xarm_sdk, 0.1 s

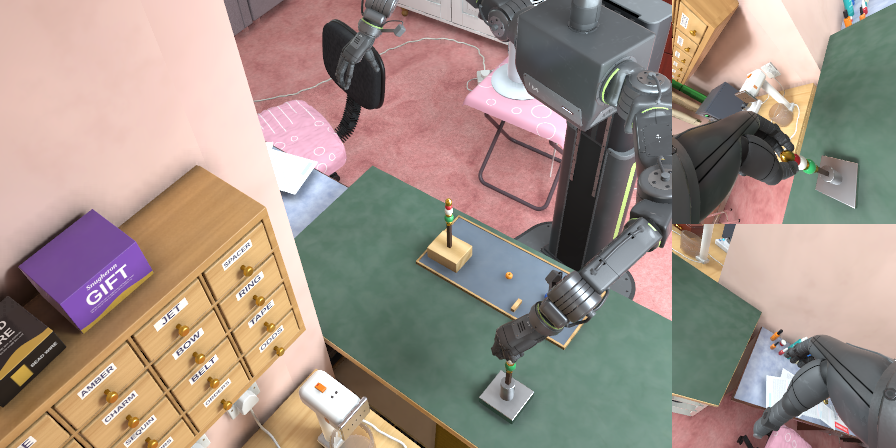R 457 -350 316, 0 0 -100, 100 0 0, 81, tips 13 -10 103, 18 89 104, 3 90 105, -11 90 102, -24 88 86. L 648 444 215, -1 1 -100, -89 45 1, 12, tips 13 -27 104, 20 -52 105, 5 -52 105, -8 -34 51, -18 -33 46. Base. Camera 1163 919 1433, -26 -60 -76, -83 53 -14
right.set_servo_cartesian([456.8, -349.9, 315.8, -179.8, -0.1, 90.1])
right.set_gripper_position(850)
right.move_thumb(12.5, -10.4, 103.3)
right.move_index(17.7, 89.0, 104.3)
right.move_middle(3.3, 89.6, 105.3)
right.move_ring(-10.5, 89.9, 102.2)
right.move_little(-23.7, 87.8, 85.8)
left.set_servo_cartesian([648.1, 444.0, 215.2, 179.2, 0.2, -116.6])
left.set_gripper_position(126)
left.move_thumb(13.3, -27.3, 104.2)
left.move_index(20.1, -51.8, 105.3)
left.move_middle(4.7, -51.9, 104.6)
left.move_ring(-8.0, -34.2, 50.8)
left.move_little(-17.8, -33.0, 45.8)
base.move(0.0, 0.0, 0.0)

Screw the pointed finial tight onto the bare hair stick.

right.set_servo_cartesian([455.5, -349.1, 316.5, -179.8, -0.1, 90.0])
left.set_servo_cartesian([646.6, 442.7, 215.1, 179.5, 0.1, -84.2])
left.set_gripper_position(185)
left.move_thumb(13.3, -23.8, 104.2)
left.move_index(20.1, -55.2, 105.3)
left.move_middle(4.7, -55.4, 104.6)
left.move_ring(-8.0, -34.2, 51.8)
left.move_little(-17.6, -33.0, 46.0)
base.move(-0.1, 0.0, 0.0)
